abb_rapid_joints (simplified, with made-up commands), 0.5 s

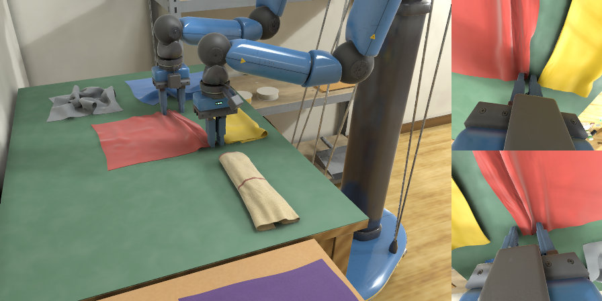R joints -13 14 88 0 -100 -77, 518 -115 815, 3 0 -100, 100 0 3, 40. L joints -16 7 97 0 -104 -75, 468 109 816, 2 0 -100, -100 0 -2, 13. Torso joints 687. Base. Camera 767 962 1312, -31 -81 -50, -93 36 -2
T_ROB_R: MoveAbsJ [-13.0,14.1,88.0,-0.3,-100.3,-76.9], v10, fine, tool0;
T_ROB_R: g_MoveTo 40.2;
T_ROB_L: MoveAbsJ [-15.6,7.3,97.1,-0.3,-103.6,-74.7], v10, fine, tool0;
T_ROB_L: g_MoveTo 12.8;
Set_torso [686.7];
Set_base [0.0,0.0,0.0];

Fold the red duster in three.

T_ROB_R: MoveAbsJ [-13.3,12.3,90.1,-0.2,-101.0,-76.6], v30, fine, tool0;
T_ROB_R: g_MoveTo 67.0;
T_ROB_L: MoveAbsJ [-15.5,7.0,96.9,-0.3,-103.0,-74.7], v10, fine, tool0;
T_ROB_L: g_MoveTo 18.9;
Set_base [0.1,0.0,0.0];
